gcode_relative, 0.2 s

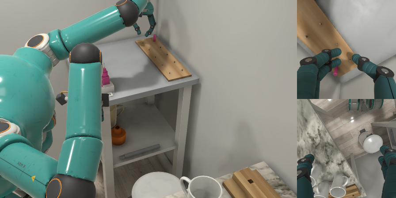R 331 -184 191, 0 0 -100, 0 100 0, 126, tips 0 -75 146, 12 74 147, -12 74 147. L 451 606 98, 0 -1 -100, -97 26 0, 21, tips 0 20 146, 12 -18 147, -12 -18 146. Base. Camera 467 -889 847, 1 80 -60, 100 0 2

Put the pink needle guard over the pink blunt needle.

T2 G91 G1 X23.4 Y34.8 Z-10.6 A-0.3 B-0.1 C-5.7 S20.7
